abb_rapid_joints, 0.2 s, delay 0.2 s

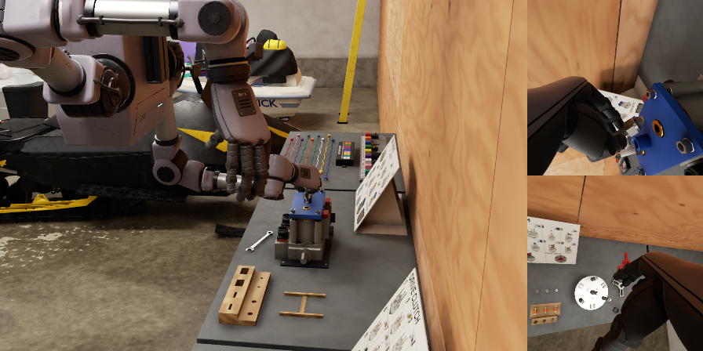R joints 1 118 97 -71 82 -137, 377 -456 1452, -40 23 -89, 71 -54 -46, 96, tips 15 -12 123, 26 105 124, 5 106 125, -16 106 122, -40 102 103. L joints -10 14 94 -45 -58 12, 404 502 1050, -13 79 -61, -99 -16 0, 7, tips 15 -35 124, 21 -57 126, 5 -57 125, -12 -43 56, -28 -40 51. Torso joints 698. Base. Camera 574 -1330 1753, -16 93 -33, 99 16 -2
T_ROB_R: MoveAbsJ [0.7,118.3,97.2,-70.5,82.0,-137.3], vmax, fine, tool0;
T_ROB_R: g_MoveTo 96.0;
T_ROB_R: Set_thumb [15.1,-12.1,123.1];
T_ROB_R: Set_index [25.9,105.4,124.4];
T_ROB_R: Set_middle [5.0,106.3,125.3];
T_ROB_R: Set_ring [-16.1,106.2,121.7];
T_ROB_R: Set_little [-39.7,102.0,103.2];
T_ROB_L: MoveAbsJ [-9.7,14.3,94.2,-45.0,-58.3,12.4], vmax, fine, tool0;
T_ROB_L: g_MoveTo 7.0;
T_ROB_L: Set_thumb [14.8,-35.3,123.9];
T_ROB_L: Set_index [21.3,-57.3,125.7];
T_ROB_L: Set_middle [5.0,-57.3,125.0];
T_ROB_L: Set_ring [-11.7,-42.6,55.8];
T_ROB_L: Set_little [-27.7,-40.2,51.0];
Set_torso [697.6];
Set_base [0.0,0.0,0.0];

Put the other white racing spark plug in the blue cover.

T_ROB_R: Set_thumb [15.0,-12.0,123.1];
T_ROB_L: MoveAbsJ [-10.3,14.0,76.0,-83.5,-51.1,30.1], vmax, fine, tool0;
T_ROB_L: g_MoveTo 0.0;
T_ROB_L: Set_thumb [16.4,-48.3,119.3];
T_ROB_L: Set_index [20.4,-49.7,122.9];
T_ROB_L: Set_middle [5.0,-51.4,122.1];
T_ROB_L: Set_ring [-11.6,-42.2,56.3];
T_ROB_L: Set_little [-27.6,-40.3,51.0];
